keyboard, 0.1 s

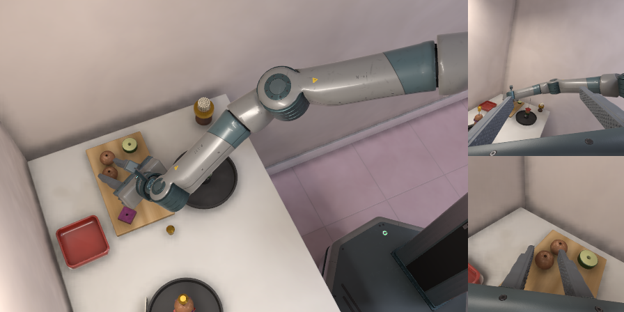R -246 1225 577, -65 59 48, 59 0 81, 46. L 421 761 132, -61 7 79, 72 -38 58, 128. Camera 1285, 6 89 46, 100 -6 0

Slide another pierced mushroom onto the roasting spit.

R> f6 w1
